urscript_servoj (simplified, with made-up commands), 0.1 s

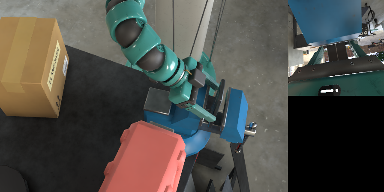R joints -62 22 28 10 71 -33 -67, 635 300 196, -12 75 -65, -99 -16 0, 82. Torso joints 783. Camera 1091 314 973, -45 -20 -87, -39 92 -1
servoj([-1.0827, 0.3830, 0.4888, 0.1701, 1.2418, -0.5740, -1.1701])
rq_move(66)
set_torso([0.783])

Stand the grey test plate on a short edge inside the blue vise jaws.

sync()
